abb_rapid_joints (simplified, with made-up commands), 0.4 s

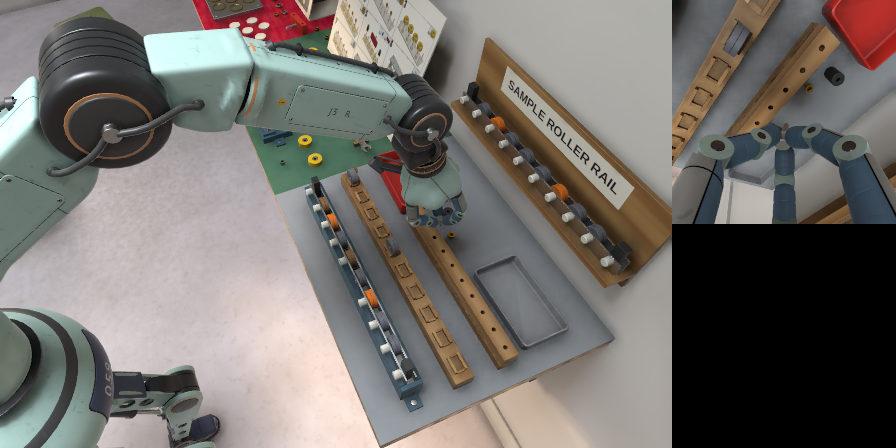R joints 1 44 68 -3 45 -8, 675 -26 137, 26 -4 -97, 96 14 25, 8, tips 0 -11 147, 9 5 145, -12 8 147. Torso joints 272. Base. Camera 363 -402 778, 19 55 -81, 92 -39 -5
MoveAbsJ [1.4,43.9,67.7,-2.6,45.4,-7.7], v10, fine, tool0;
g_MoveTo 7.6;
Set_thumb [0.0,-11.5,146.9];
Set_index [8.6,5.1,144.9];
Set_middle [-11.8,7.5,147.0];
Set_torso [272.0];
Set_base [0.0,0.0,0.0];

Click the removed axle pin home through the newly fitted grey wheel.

MoveAbsJ [1.0,32.0,92.8,-2.3,18.7,4.3], v300, fine, tool0;
g_MoveTo 0.0;
Set_thumb [0.0,-4.5,143.9];
Set_index [2.5,3.1,141.8];
Set_middle [-2.8,-0.5,142.0];
Set_base [0.1,0.1,0.0];
